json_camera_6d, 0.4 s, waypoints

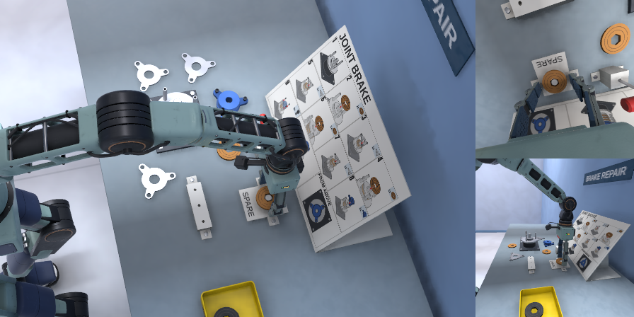R 74 83 1664, -9 43 90, -26 -88 40, 71. Base. Camera 2384, 9 -43 -90
{"arm": {"position": [0.074, 0.083, 1.664], "rotation": [-0.963, 0.197, -0.187, -0.257, -0.882, 0.395], "gripper": 0.071}, "base": [0.000, 0.000, 0.000]}

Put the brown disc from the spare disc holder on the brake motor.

{"arm": {"position": [0.073, 0.083, 1.666], "rotation": [-0.961, 0.201, -0.188, -0.261, -0.884, 0.387], "gripper": 0.071}, "base": [0.000, 0.000, 0.000]}
